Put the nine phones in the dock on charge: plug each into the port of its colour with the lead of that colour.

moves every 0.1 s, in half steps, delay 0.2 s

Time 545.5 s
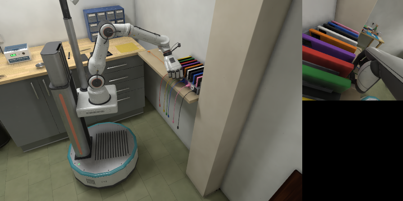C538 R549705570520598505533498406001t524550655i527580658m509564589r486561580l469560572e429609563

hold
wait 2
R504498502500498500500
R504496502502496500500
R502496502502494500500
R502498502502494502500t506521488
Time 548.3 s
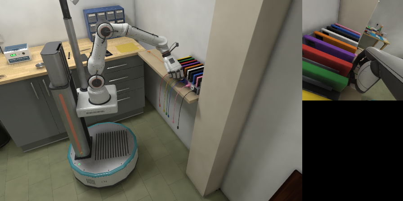C538 R550704571524597509539498408001t524550655i527581658m509564589r486561580l469560572e426608561

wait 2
Rt506520489
R500498500t503510495i501491495
R502498502t500499500i500500501
R504498502i500501500
Rt500498500i500502500
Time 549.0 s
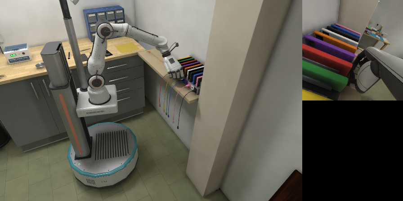C538 R550704571524597509540498408001t525550655i527580658m509564589r486561580l469560572e426608561

Rt500497500i500503499
Rt500493500i499508499m500498506r500500504l500500503
Rt499496500i498507499m500497510r500496508l501497507
Rm500497511r500498505l500498505
Ri499501500m499500509r500496506l501497507
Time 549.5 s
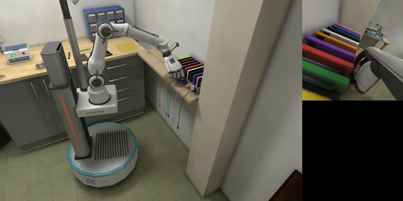C538 R550704571524597509540498408006t525547655i527584657m509564590r486561580l469560573e426608561

Rm499501506r500498505l500500504
Rt500501499l501500502
R498498498m500500502r500500503l501500502
Rr500500503l501499503
Rm500500501r500501502
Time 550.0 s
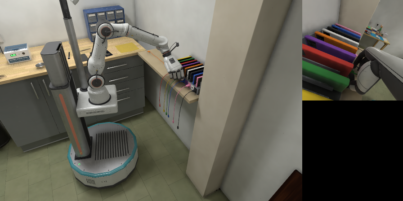C538 R550704571524597509540498408010t524544655i525589657m509562604r486556591l469557582e426608561

R498498498r500501502
hold
R496496496
R492492495
R485492493498500504500
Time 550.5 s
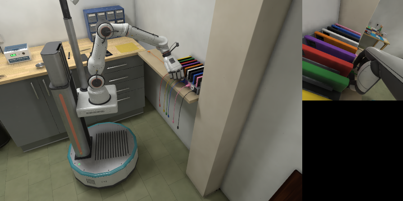C538 R550704571524597509540498408009t524545654i525589657m509562605r486557594l470556585e426608561

R477496492497500510500
R477500494497500510500
R484504495497500506500
R492504497498500504500
R496502498
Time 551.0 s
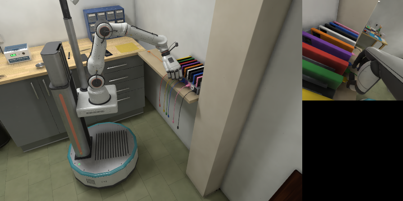C538 R546704569519598507540499408009t524545654i525589657m509562605r486557594l470556585e424607561

hold
hold
R498504498
R500510496
R500514496
R500512496
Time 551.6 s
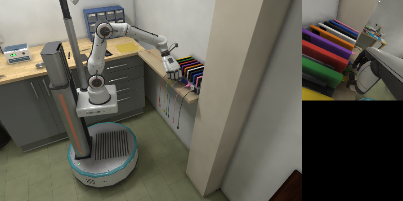C538 R545705569518598506540499408009t524545654i525589657m509562605r486557594l470556585e425608561

R498506496
Ri499499499
hold
Rt500502501i500497500
Rt500504500i500495500
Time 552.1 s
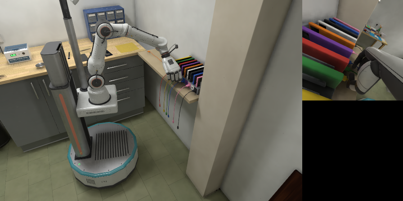C538 R545707568518598506540499408009t524545654i525588657m509562605r486557594l470556585e426608561

hold
Rt500504500i501495500
Rt500503500i501495500
Rt500503500i501495500
Rt500504500i501494500
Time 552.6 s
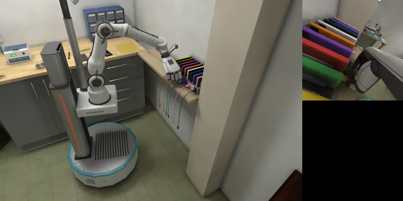C538 R545707568518598506540499408003t525548655i526584657m509562605r486557594l470556585e426608561

Rt500504500i500494500
Rt500504500i500494500
Rt500505499i500494499
Rt500505499i501494498
Rt500505499i501494498
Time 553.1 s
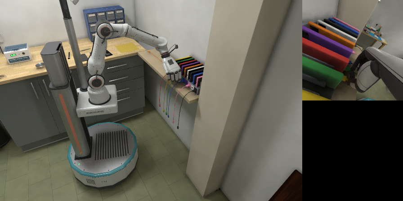C538 R545707568518598506540499408000t525553655i526576658m509562605r486557594l470556585e426608561

Rt500505499i500499499
Rt500502499i500497499
Rt500504497i501495497m500500497r500500497l501500498
R502498500t500504497i501494497m500500495r500500496l501500496
R504496502r500500496
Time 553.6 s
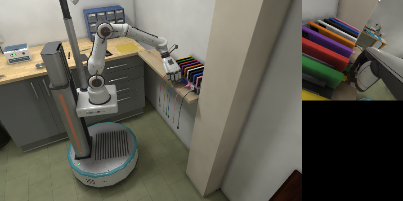C538 R545707568518598506540499408000t524555655i526575658m509562605r486557594l470556585e426608561

R506496503t501505498i501494497m500500495r500500496l501501496
R510496505t501506497m500500496r500500496l501501496
R513496507t501507497i501493496m500500496r500500496
R515496507t502508496i502492495m500500496r500501496l500501497
R515496507i502491495m500500496r499501496l500501497
